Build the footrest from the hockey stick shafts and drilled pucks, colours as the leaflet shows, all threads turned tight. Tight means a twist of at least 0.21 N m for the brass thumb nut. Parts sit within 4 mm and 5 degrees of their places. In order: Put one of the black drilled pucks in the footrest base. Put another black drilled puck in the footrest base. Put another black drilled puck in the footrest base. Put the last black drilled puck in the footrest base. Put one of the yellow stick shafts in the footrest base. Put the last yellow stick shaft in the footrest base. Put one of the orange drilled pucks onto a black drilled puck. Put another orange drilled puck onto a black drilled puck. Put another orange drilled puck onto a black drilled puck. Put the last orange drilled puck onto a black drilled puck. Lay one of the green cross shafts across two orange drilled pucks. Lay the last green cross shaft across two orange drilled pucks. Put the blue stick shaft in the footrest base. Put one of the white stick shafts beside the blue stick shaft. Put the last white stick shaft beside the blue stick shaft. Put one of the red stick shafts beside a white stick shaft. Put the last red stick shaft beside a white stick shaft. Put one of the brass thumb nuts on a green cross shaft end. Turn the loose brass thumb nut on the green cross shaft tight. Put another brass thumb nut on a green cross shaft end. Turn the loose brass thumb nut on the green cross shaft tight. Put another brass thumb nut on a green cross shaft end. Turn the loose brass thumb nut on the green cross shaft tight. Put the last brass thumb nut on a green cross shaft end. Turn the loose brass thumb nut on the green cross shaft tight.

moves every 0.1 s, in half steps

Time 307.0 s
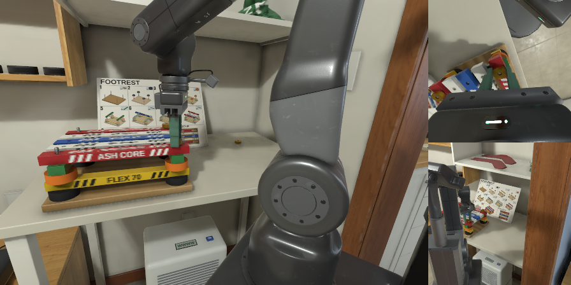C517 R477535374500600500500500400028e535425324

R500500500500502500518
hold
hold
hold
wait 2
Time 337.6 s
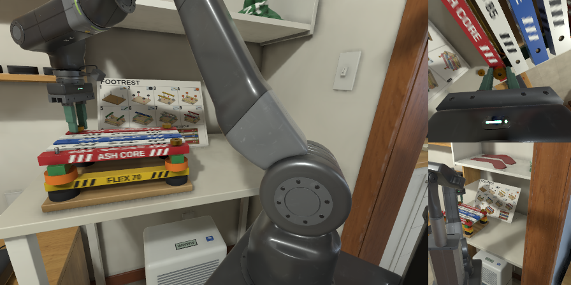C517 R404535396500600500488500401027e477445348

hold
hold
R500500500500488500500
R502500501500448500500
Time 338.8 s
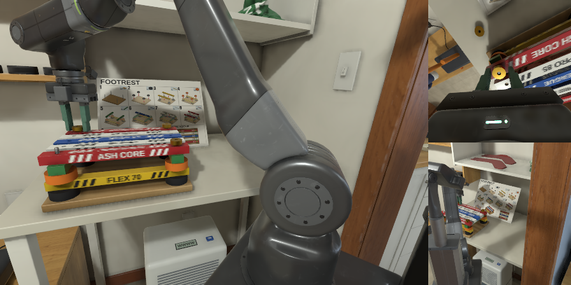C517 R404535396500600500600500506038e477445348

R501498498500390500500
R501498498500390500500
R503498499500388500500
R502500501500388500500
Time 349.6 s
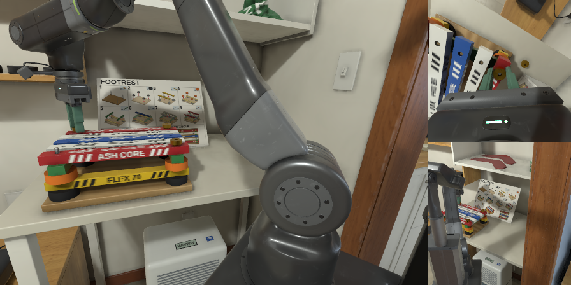C517 R403535396500600500430500571027e477445348

R506500501500616500500
R507500499500616500500
R507500499500614500500
R507500499500614500500
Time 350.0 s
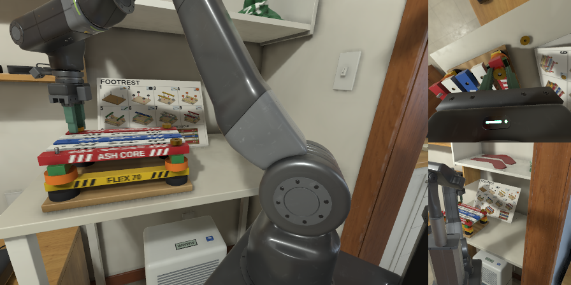C517 R403535396499600500510500600027e477445348

R508500497500616500500
R508500497498616499500
R508500497498614499500
R507500494498614499500
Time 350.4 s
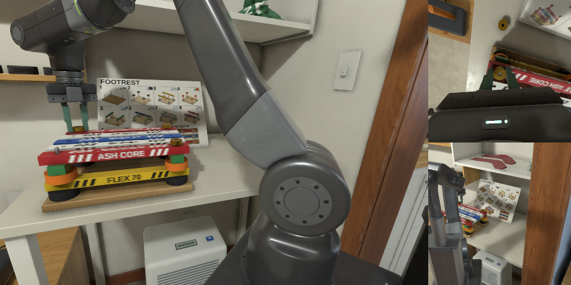C517 R404535397499600501583500557027e477445348

R507500494498616499500
R505500493498616499500
R505500493498614499500
R505500493498614499500
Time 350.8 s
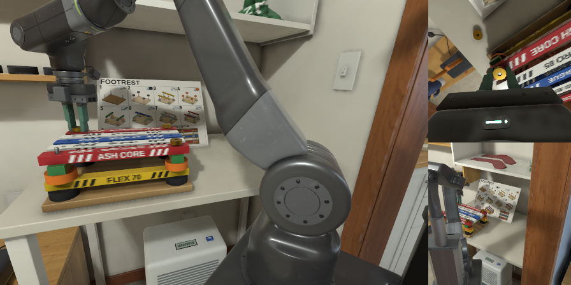C517 R404535396500600501597500475028e477445348

R504500495497588501500
R503500497498542499500
hold
hold
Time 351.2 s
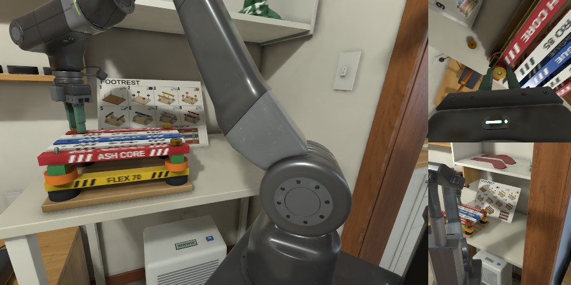C517 R404535396500600500586500448029e477445348

R505500498500502500510
R505500498500500500508
hold
hold
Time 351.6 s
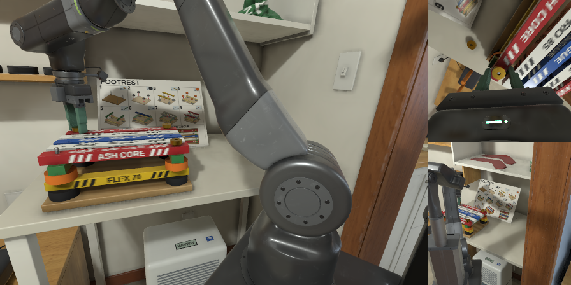C517 R404535396500600500585500448037e477445348

R502492501
R502468501
R497450503503502499500
R475460517512506492500
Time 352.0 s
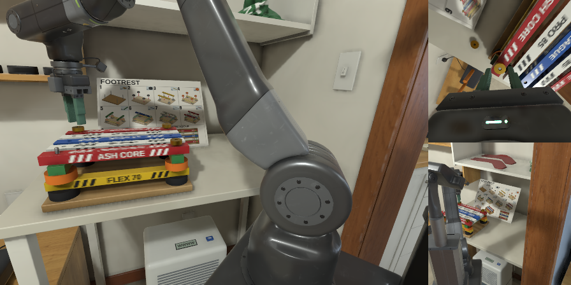C517 R403528397501600502585500447037e478444347

R454484535522510485500
R446508540526512481500
R454520537526514481500
R463534530526514481500
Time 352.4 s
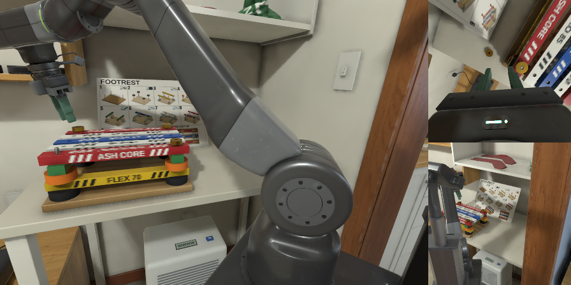C517 R392530405516597520579499439037e464456349

R471548527525512483500
R473564521519508486500
R477568518510504491500
R484556513
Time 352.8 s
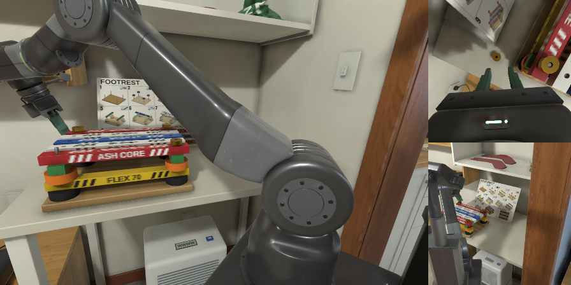C517 R386544409526592529576499435037e452470350

R490536509
R496516505
R499506502
hold
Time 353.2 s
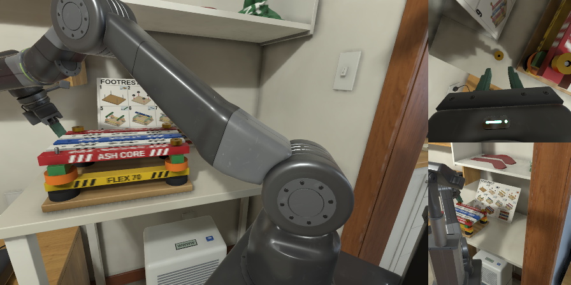C517 R384548410526592530576500435037e449474351

hold
R504502502500500500509
R514524513
R526548526
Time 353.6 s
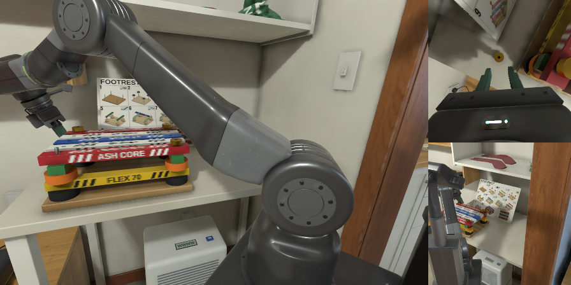C517 R386552412526592530576500435037e449475352

R529560532
R530558531
R525544524
R517526516
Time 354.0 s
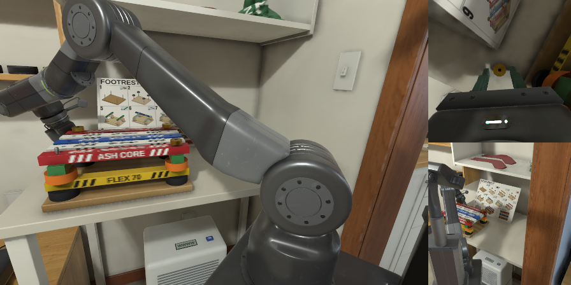C517 R391563418526592529576500435046e450476356

R510512507
hold
hold
hold
R500498500500500500460
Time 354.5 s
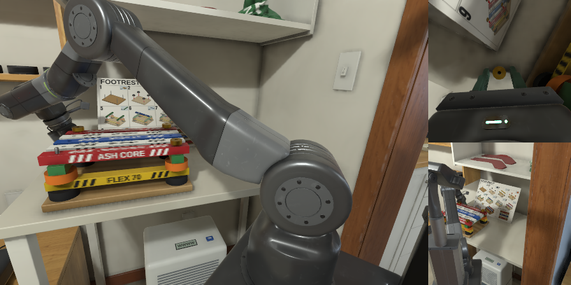C517 R392564419526592529576500435046e450476357

R502498501500500500460
R503498499500500500460
R503498499
R503498499499500502470
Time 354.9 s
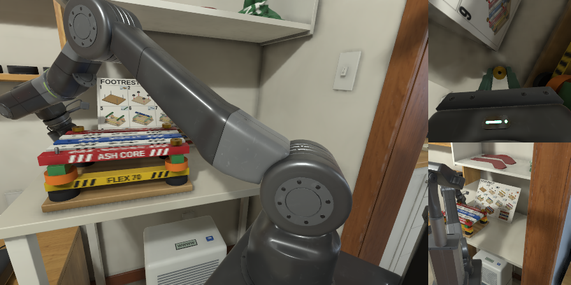C517 R392564419526592529576500435029e450476357

R502498501
R502496501
R499480497
R493462491
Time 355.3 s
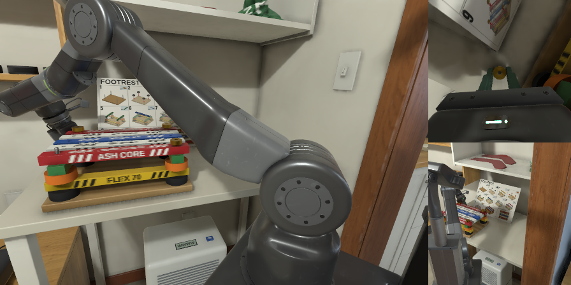C517 R391562419525592529576500435029e450476357

R470454463
R452452435
R456444420
R476434420501498498500
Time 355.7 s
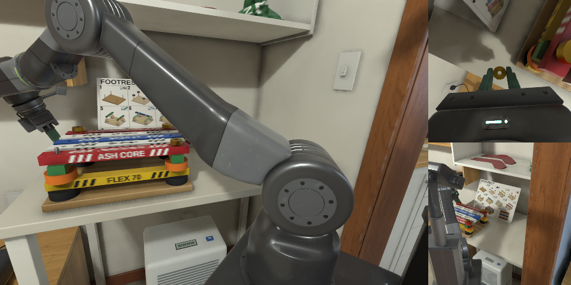C517 R383550404525592529576500435029e448475350

R501430428500486500500
R518432438500470500500
R529438447500448500500
R533448455500430500500
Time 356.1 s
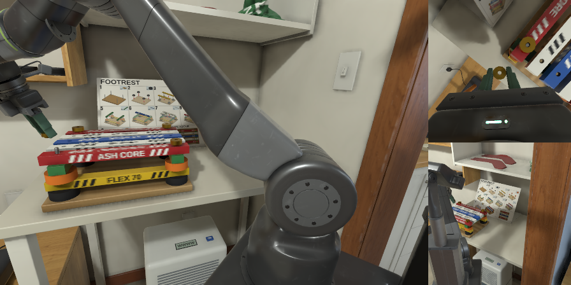C517 R386537391516592536592500461029e458460340

R537458455500422500500
R541468450498422499500
R547478446498422499500
R549484443500420500500
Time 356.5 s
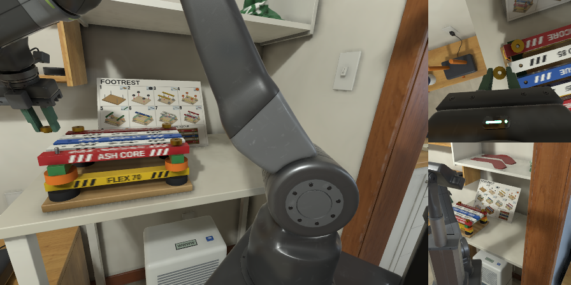C517 R396531380492592539598500520029e478442332

R550488441500420500500
R552490442498422499500
R552490440498422499500
R553490438500420500500
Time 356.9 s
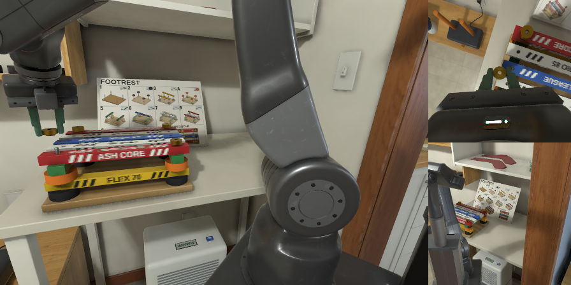C517 R407529367472592527569500573029e498431328

R554490436500420500500
R550492439498424499500
R541498450498440499500
R528502466498460499500
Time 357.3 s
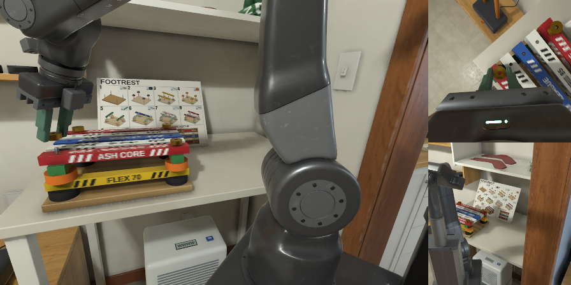C517 R417528355462592510525500597029e514427326

R514502482499478497500
hold
R502498501500500500500
hold
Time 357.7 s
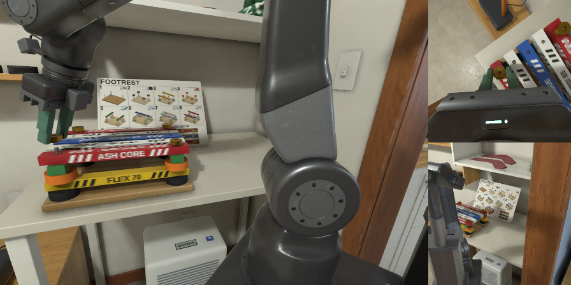C517 R418528354462592507519500598029e516426326

hold
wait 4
R502504501
R502510501
R502512501
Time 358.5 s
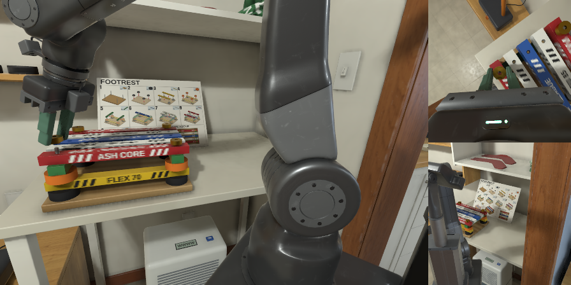C517 R418529354462592507519500598029e515427326

R502512501
R502516501
R502520501
hold
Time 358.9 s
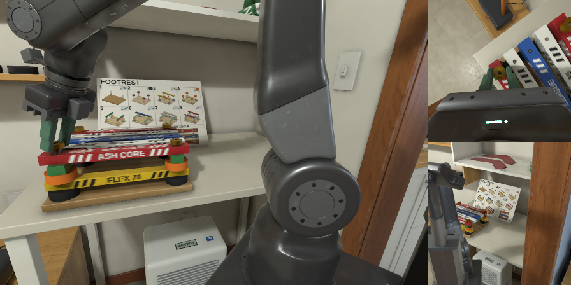C517 R418533354462592507519500598029e513427326

hold
hold
R502502501500500500511
hold
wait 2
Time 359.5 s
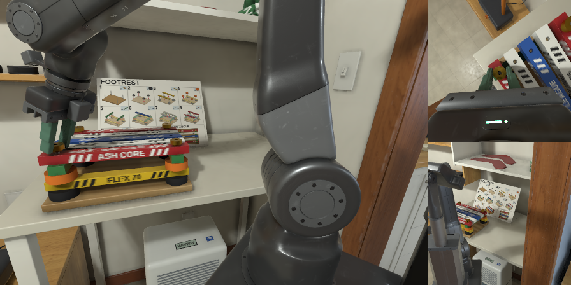C517 R418533354462592507519500598039e513427326

R500500500
hold
R503498499500500496500
R503500499497500486500
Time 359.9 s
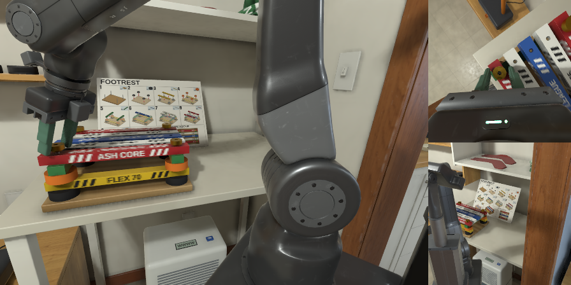C517 R418534354463593507519500598040e512427326

R502502501495500476500
R502502501493500471500
R504500500492500468500
R504500500493500466500
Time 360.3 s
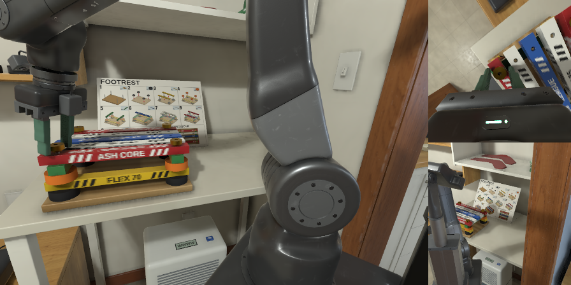C517 R418534354483598503519500598040e504429327

R504500500495500472500
R503500499496500479500
R504500500498474488500
R502500501500430496500
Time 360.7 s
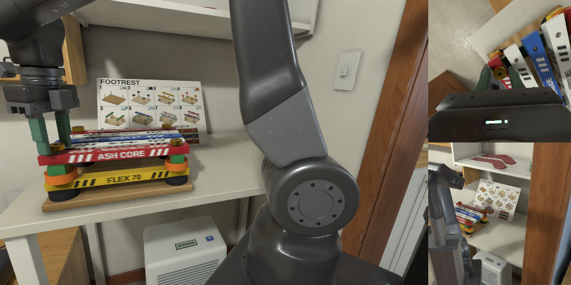C517 R418534354499600500511500599040e497432328

R502498501501402498500
R502498501500392500500
R503498499500390500500
R503498499500390500500
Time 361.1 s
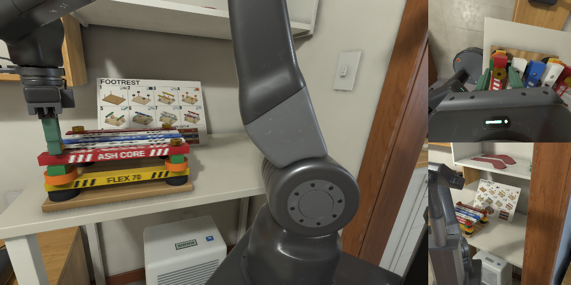C517 R418534354500600500437500578040e496432328

R503498499500390500500
R502498501500390500500
R502500501500390500500
R502500501500390500500
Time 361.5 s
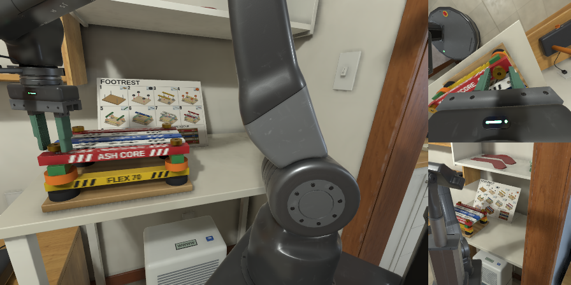C517 R418534354500600500400500505040e496432328

R503498499500390500500
R503498499500390500500
R502498501500390500500
R502500501500390500500
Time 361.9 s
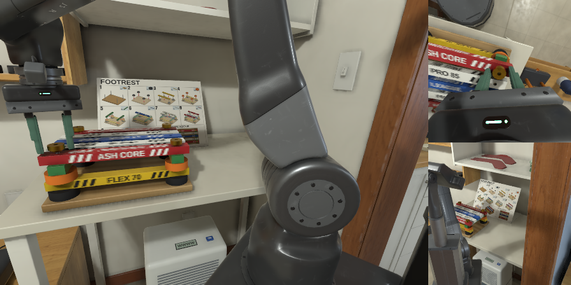C517 R418534354500600500430500429040e496432328

R502500501500416500500
R503498499500460500500
hold
hold
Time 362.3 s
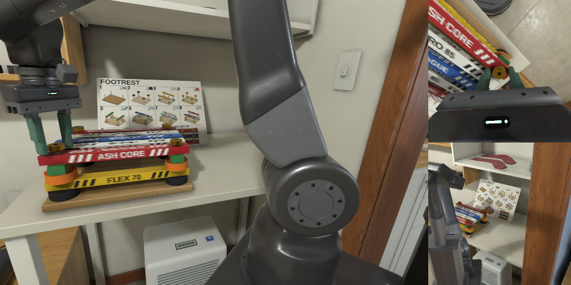C517 R418534354500600501462501408040e496432328

hold
R502500501499500502460
hold
hold
hold
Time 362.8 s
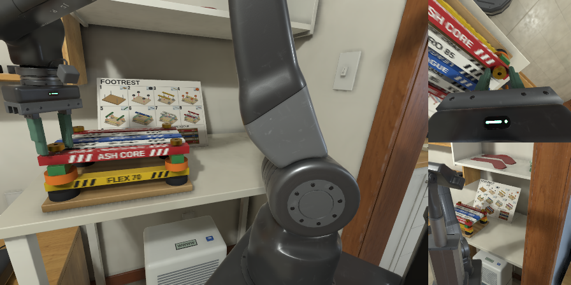C517 R418534354500600500462500407039e497432328

hold
hold
R503498499500526500500
R503498499500574500500
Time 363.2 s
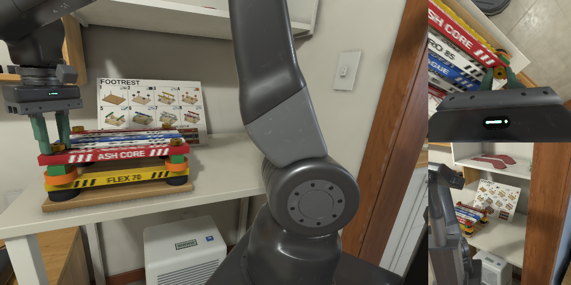C517 R418534354500600500455500411028e497432328

R502498501500604500500
R502498501500614500500
R503498499500616500500
R501498498500616500500
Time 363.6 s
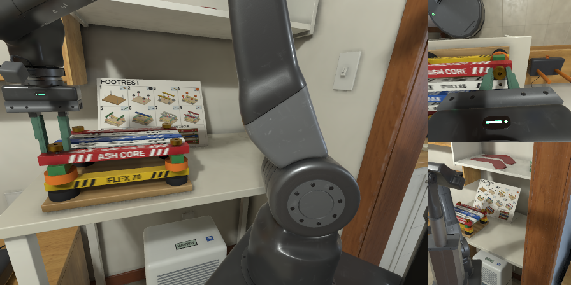C517 R419534354500600500403500474027e496432328

R501498498500616500500
R500498500500614500500
R500498500500614500500
R500498500500616500500
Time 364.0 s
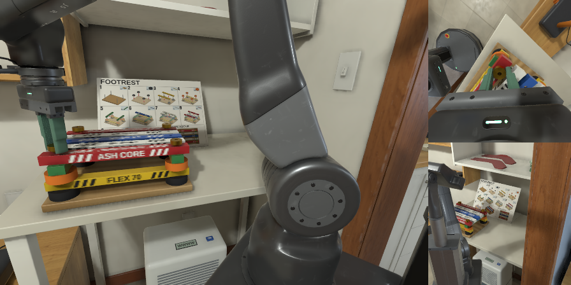C517 R419534354500600500418500557027e496432328

R500498500500616500500
R500498500500616500500
R500498500500616500500
R500498500500616500500
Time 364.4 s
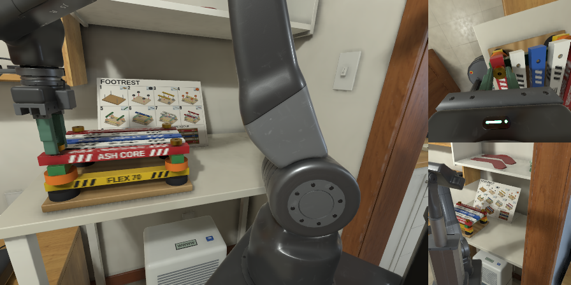C517 R419534354500600500493500600027e496432328

R500498500502614501500
R500498500502614501500
R500498500500616500500
R500498500500616500500
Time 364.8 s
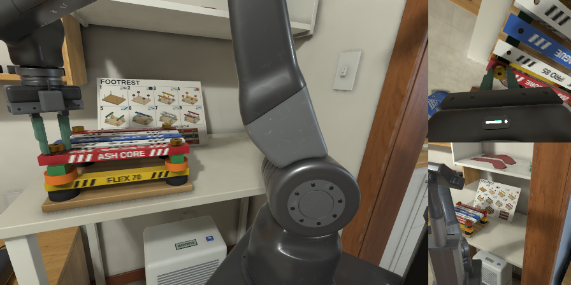C517 R419534354500600500572500569027e496432328

R500498500502616501500
R500498500502616501500
R500498500500616500500
R502498501500614500500
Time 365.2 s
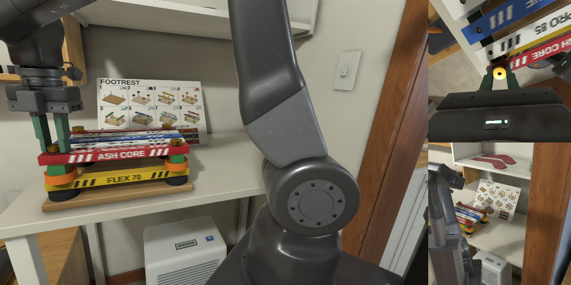C517 R419534354500600500599500488027e496432328

R502498501502614501500
R502498501502616501500
R502498501500616500500
R502498501500616500500
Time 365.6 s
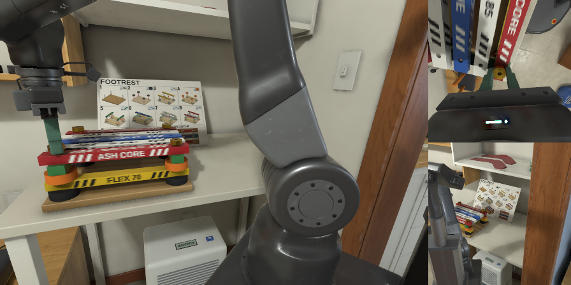C517 R418535354500600500554500416027e496432328

R502498501502590501500
R502498501500542500500
R502498501500510500500
hold
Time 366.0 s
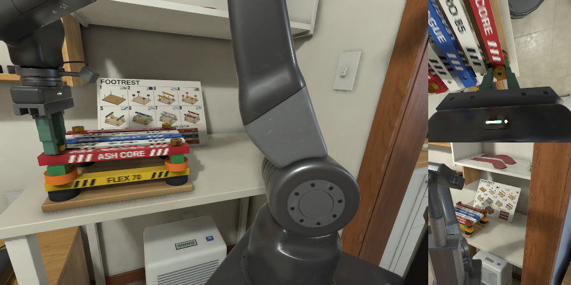C517 R418535354500600500516500401027e496432328

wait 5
R501498503500500500511
hold
hold
hold
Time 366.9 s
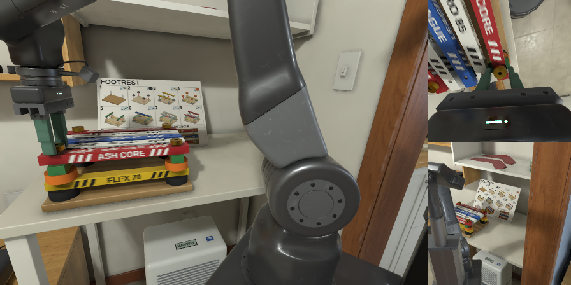C517 R418534354500600500516500401038e496432328

R503498499
hold
R503498499500474500500
R502500501500430500500
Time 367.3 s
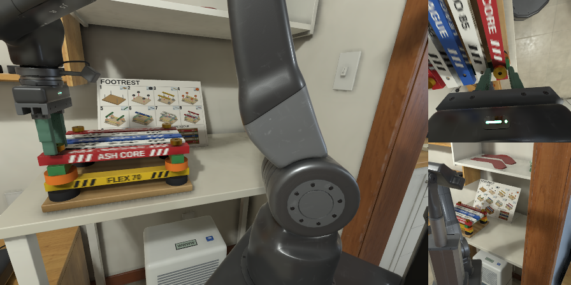C517 R418534354500600500531500405038e496432328

R502500501500400500500
R503498499500390500500
R503498499500388500500
R502498501500390500500
